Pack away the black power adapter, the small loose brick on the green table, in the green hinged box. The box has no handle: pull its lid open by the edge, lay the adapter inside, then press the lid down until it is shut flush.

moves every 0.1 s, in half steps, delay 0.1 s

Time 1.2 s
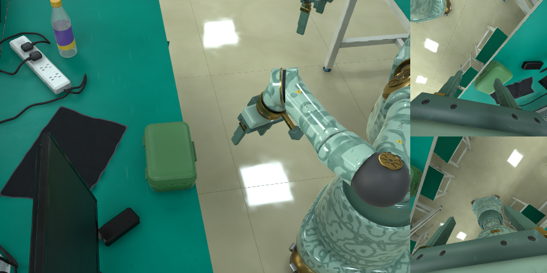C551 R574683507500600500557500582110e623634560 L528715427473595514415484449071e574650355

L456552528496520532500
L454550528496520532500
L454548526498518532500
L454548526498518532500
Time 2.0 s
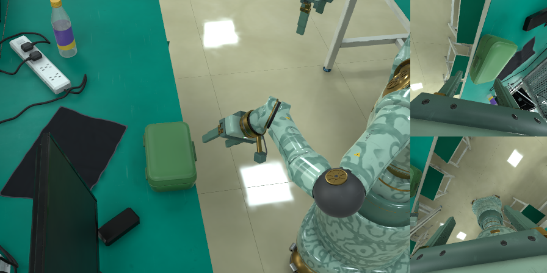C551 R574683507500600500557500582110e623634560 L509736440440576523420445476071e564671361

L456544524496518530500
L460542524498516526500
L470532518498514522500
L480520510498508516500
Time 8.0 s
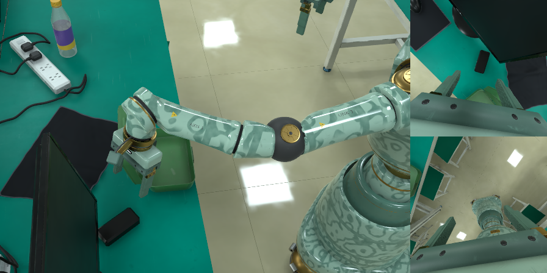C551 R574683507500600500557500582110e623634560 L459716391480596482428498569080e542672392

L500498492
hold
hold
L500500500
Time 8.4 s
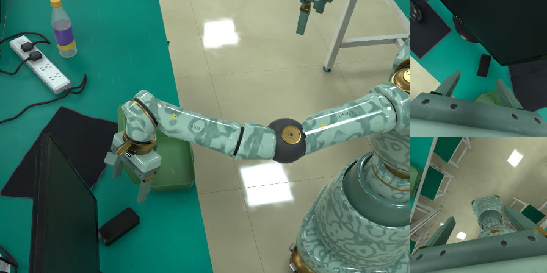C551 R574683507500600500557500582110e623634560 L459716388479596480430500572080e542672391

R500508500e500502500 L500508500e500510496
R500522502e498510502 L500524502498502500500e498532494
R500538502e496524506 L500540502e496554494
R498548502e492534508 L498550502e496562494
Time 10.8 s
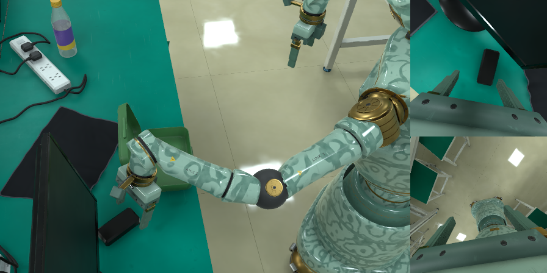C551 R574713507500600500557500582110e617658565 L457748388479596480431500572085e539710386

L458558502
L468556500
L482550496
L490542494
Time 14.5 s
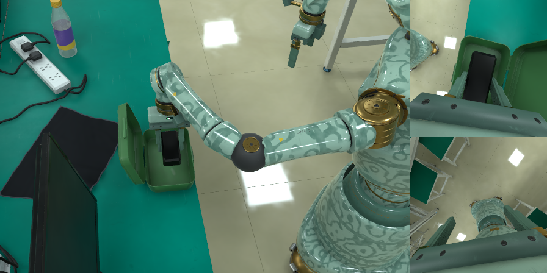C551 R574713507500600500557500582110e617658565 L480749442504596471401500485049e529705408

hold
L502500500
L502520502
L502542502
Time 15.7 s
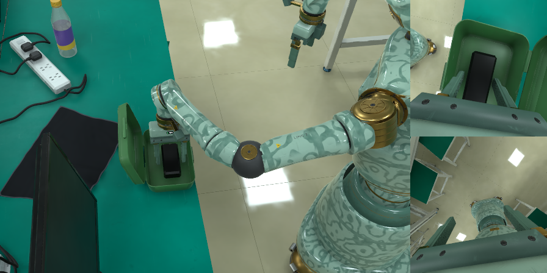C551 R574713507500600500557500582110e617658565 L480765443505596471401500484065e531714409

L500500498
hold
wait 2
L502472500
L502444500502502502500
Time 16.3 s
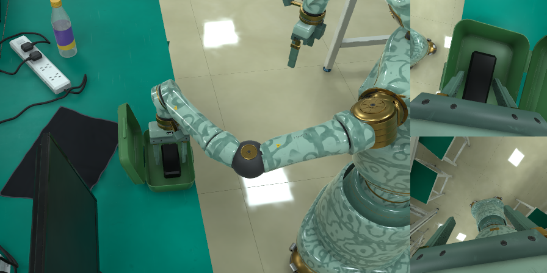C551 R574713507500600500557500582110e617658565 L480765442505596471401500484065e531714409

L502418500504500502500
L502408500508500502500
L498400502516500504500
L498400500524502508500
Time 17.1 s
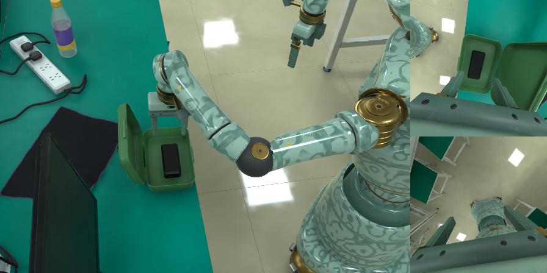C551 R574713507500600500557500582110e617658565 L479730443496600494401495486065e531698399

L450438496530502508540
L424466492526502510522
L416490494522500508500
L424502492516500506500
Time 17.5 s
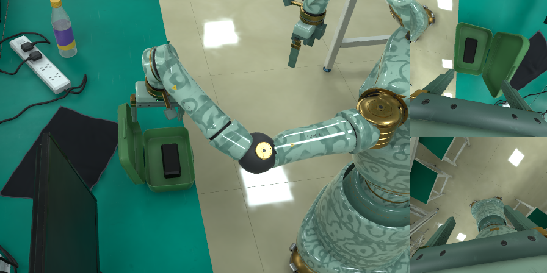C551 R574713507500600500557500582110e617658565 L469716442490598516401493486109e531695401

L444506494510500504500
L464506496504500504500
L482502498
hold
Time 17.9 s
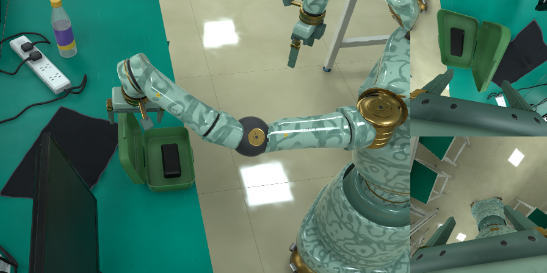C551 R574713507500600500557500582110e617658565 L457717440489596525401492485108e528693411

hold
hold
L496534500
L494566500
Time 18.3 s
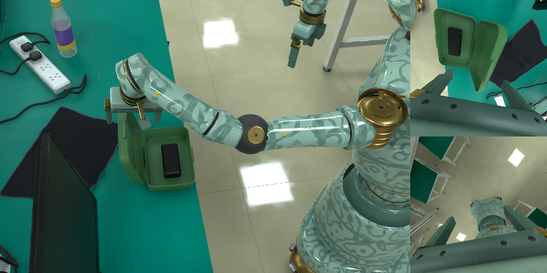C551 R574713507500600500557500582110e617658565 L456717441488596524402491485108e528692412

L492582498
L498572498
L514542502500500498500
L530510504
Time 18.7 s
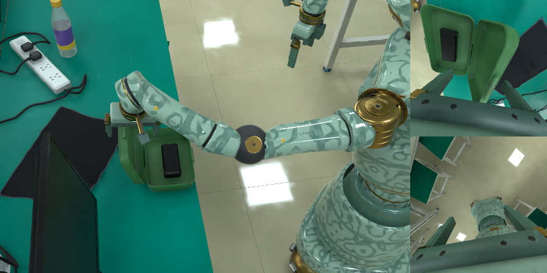C551 R574713507500600500557500582110e617658565 L455732440488596524402491485108e529701409

L540488506500500502500
L540480506500500506500
L530480504500500512500
L520480502498500516468
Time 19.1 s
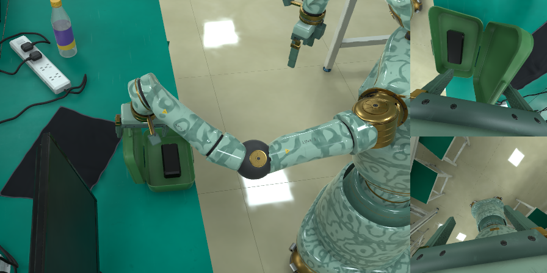C551 R574713507500600500557500582110e617658565 L462732441486596523402489485108e531704401

L516482502498502520500
L516484502498502522460
L522490502498500526468
L530498504496500530500
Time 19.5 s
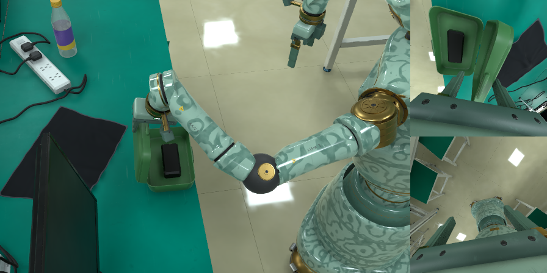C551 R574713507500600500557500582110e617658565 L465728442472594522404475485063e535705392

L544506506496500534500
L554512508496502536521
L554516506494502536500
L552522506494502536500
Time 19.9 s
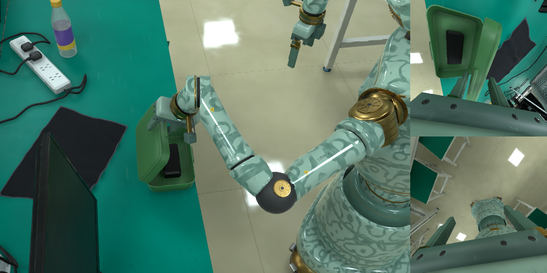C551 R574713507500600500557500582110e616658565 L473729443450585518413452486056e543705379

L550534508496500534500
L550544508498502532500
L544554506498502520500
L536556504
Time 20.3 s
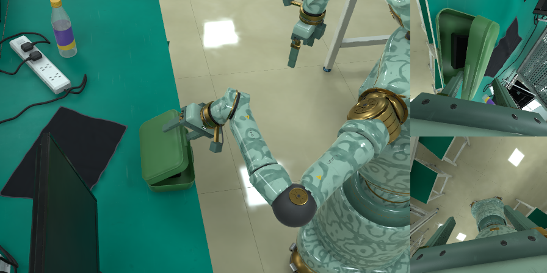C551 R574713507500600500557500582110e617658566 L484736445430570515429431489065e551701370

L524548504
L514536502
L514528502
L518524502
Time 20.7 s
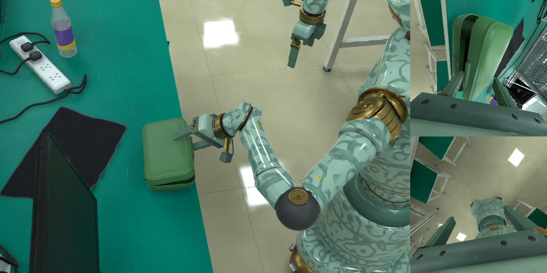C551 R574713507500600500557500582110e617658565 L489746446428568515431429490065e552702369

L520520502
L518518502
L514516500
L510512500
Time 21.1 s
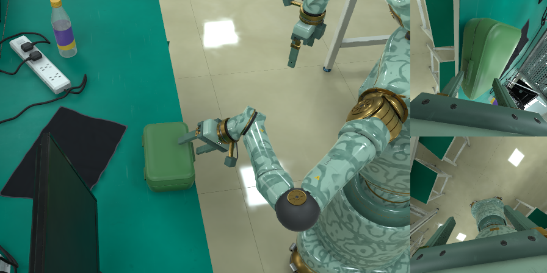C551 R574713507500600500557500582110e617658565 L492751446428568515431429490065e552703369

L506506500
hold
hold
L502502500
L502506500
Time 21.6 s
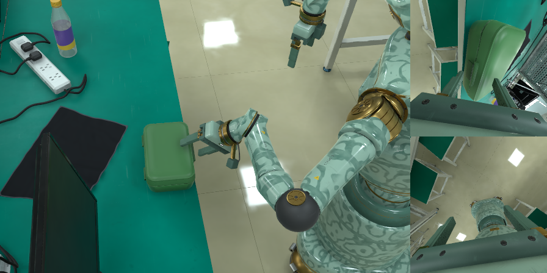C551 R574713507500600500557500582110e617658565 L493753446428568515431429490065e552703369

L502510500
L502510500
L502510500
L500510500
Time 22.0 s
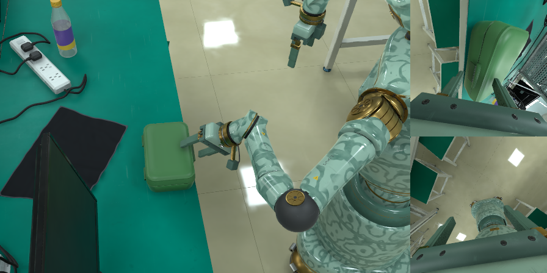C551 R574713507500600500557500582110e617658565 L494755446428568515431429490065e552704370

L500514500
L500500500
hold
hold
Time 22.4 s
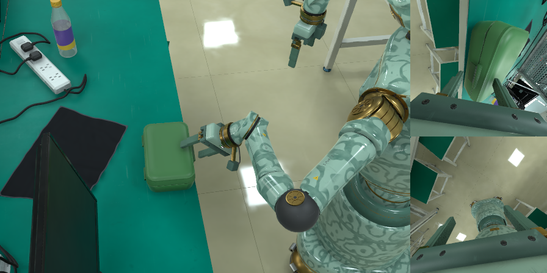C551 R574713507500600500557500582110e617658565 L494755446427567515432428490066e552704370

hold
hold
hold
L510484500
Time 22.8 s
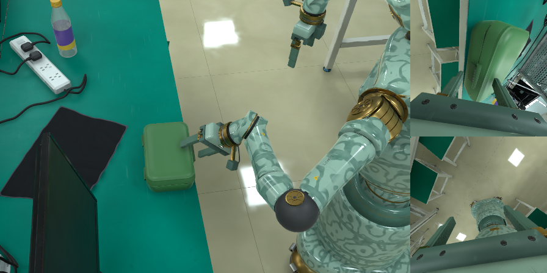C551 R574713507500600500557500582110e617658565 L494755446428568515431428490066e552704370

L518464502502500496540
L514438502502500488540
L508422500502500480533
L504412500504500472500
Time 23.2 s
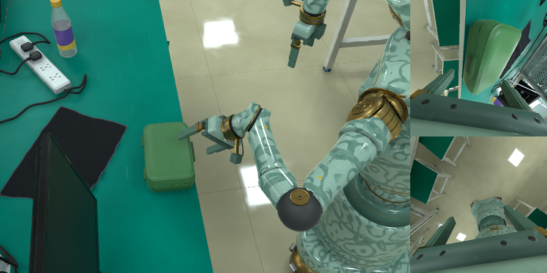C551 R574713507500600500557500582110e617658565 L496746447432571516427433489105e553701369

L500410500504498468500
L500410500504498468500
L500414502504500470500
L502430502504502476500
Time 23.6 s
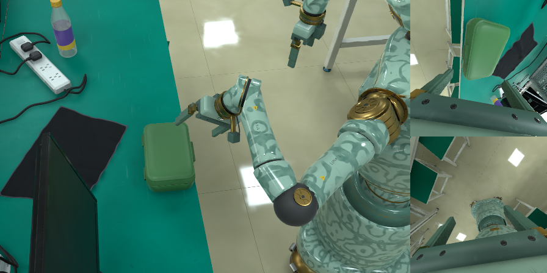C551 R574713507500600500557500582110e617658565 L497728447449584518414451487110e551700371

L500450500502502482500
L500472500
L500488500
hold
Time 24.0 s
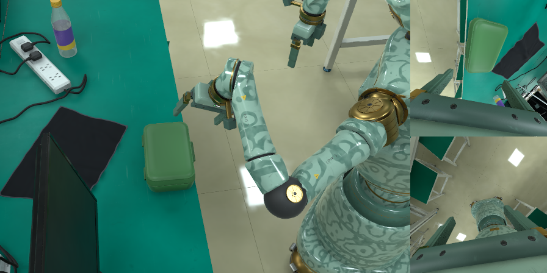C551 R574713507500600500557500582110e617658565 L497719447459589520409461487110e546701376

hold
hold
hold
hold
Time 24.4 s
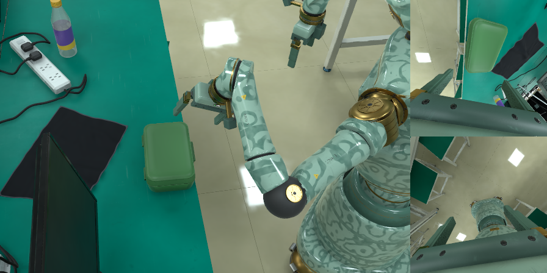C551 R574713507500600500557500582110e617658565 L497719447458589520409460487110e546701376

hold
hold
hold
hold
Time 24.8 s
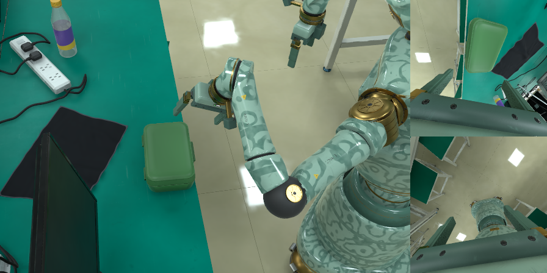C551 R574713507500600500557500582110e617658565 L497719447458589520409460487110e546701376

done
